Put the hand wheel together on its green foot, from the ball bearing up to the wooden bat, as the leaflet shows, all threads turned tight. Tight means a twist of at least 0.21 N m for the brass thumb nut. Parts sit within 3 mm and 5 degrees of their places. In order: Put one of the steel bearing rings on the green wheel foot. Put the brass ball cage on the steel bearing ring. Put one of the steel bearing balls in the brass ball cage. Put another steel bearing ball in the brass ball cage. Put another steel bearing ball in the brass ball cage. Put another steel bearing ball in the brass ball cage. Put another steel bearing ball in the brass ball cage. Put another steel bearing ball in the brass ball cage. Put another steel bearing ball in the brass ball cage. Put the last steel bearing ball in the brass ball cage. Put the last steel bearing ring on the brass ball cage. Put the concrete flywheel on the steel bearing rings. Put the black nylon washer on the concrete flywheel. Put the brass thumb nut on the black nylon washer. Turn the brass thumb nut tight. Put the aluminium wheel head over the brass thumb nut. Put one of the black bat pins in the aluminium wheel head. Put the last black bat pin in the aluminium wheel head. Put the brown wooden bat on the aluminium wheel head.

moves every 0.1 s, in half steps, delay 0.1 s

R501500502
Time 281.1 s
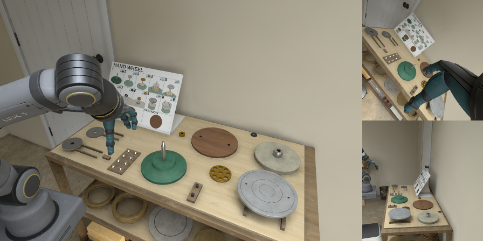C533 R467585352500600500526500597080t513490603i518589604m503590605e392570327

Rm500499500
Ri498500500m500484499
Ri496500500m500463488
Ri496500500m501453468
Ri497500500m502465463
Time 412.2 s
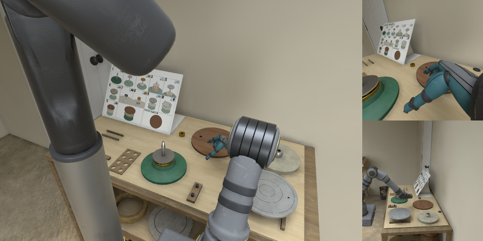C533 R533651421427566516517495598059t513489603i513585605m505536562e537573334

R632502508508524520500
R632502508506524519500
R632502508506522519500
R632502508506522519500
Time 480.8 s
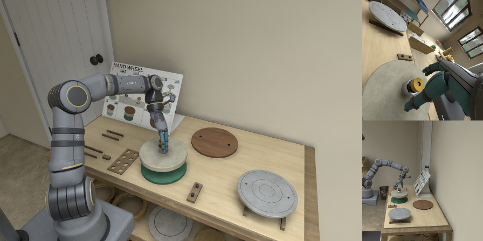C533 R485640418500600499527499404080t513491604i517587605m503587605e426577383

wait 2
R501500502t500511501i500495501m500494500
R499502504500496500500t500517501i500489501m500489500
R499502504500474500500t500516501i500488501m500488500
R501502502500446500500t500513500i500488500m500488500
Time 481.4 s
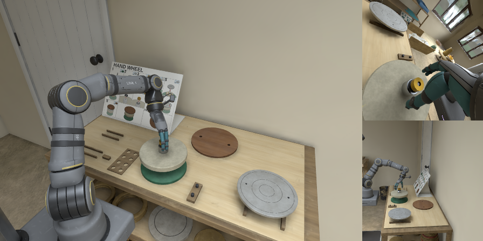C533 R485640418501600500528499404072t513499604i518583605m504584605e426577383

R501500498500412500500t500506500i500489500m500488500
R501500498500388500500t500505500i500490500m500489500
R500498500500374500500t500504500i500496500m500495500
R500500500498370501500t500502500m500500499
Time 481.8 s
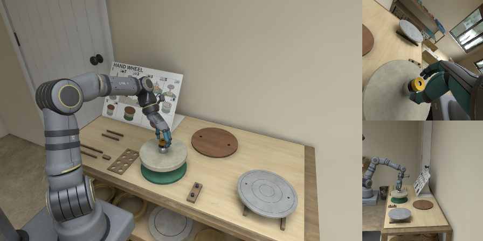C533 R485640418501600500567499426046t513510604i518569606m504569605e425570372

R501500502498370501500t500507500i500496500m500499500
R501502502500370500500t500501500i500499500m500499500
R501500502501372502500t500506499i500495499m500496500
R502500499501372502500t500498500i500500499m500499500e593528364
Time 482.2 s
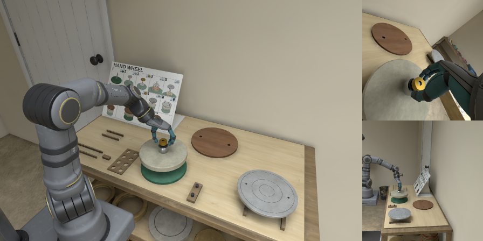C533 R485640418500600499600500496038t513515604i518565606m504567605e437564347

R502498499500372500500i500501500
R502500499500370500500e609570384
R502500499500370500500
R502500501501370502500e645628421
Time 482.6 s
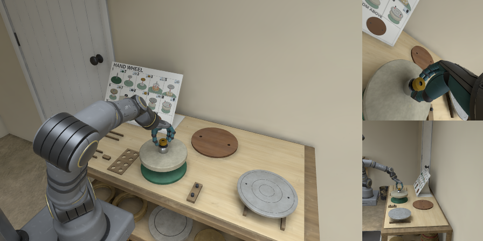C533 R485640418501600499573500568039t513514604i518566605m504566605e453571325

R502500501501370502500
R502502501498370501500
R500504500498368501500e602618528
R501504502498368501500e574576557
